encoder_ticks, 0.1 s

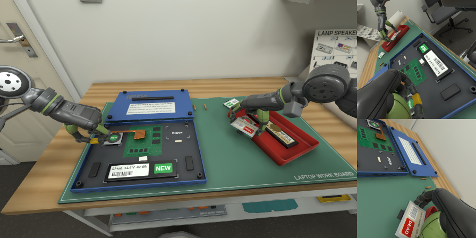R joints 105 81 -93 122 94 -61 6, 415 -276 856, 2 1 -100, 80 60 2, 73, tips 15 2 125, 24 90 125, 7 90 125, -10 42 56, -22 41 51. L joints 75 60 -58 106 115 -83 -46, 406 203 854, 0 -1 -100, 5 100 -1, 10, tips 18 -29 107, 18 -63 109, 6 -45 63, -10 -43 55, -22 -42 50. Torso joints 229. Base. Head -7 43. Camera 103 -11 1204, 73 -9 -68, -12 -99 0
3242,2969,987,3439,3121,1358,2115,73,15,2,125,24,90,125,7,90,125,-10,42,56,-22,41,51,2896,2730,1385,3255,3355,1099,1526,10,18,-29,107,18,-63,109,6,-45,63,-10,-43,55,-22,-42,50,229,0,0,2048,1967,2537

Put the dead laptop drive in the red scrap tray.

3240,3049,1002,3447,3081,1331,2166,58,15,15,125,24,83,125,7,82,124,-10,42,56,-22,41,51,2896,2730,1385,3256,3354,1099,1526,0,19,-37,103,20,-53,103,6,-45,63,-10,-43,55,-22,-42,51,229,0,0,2048,1967,2537
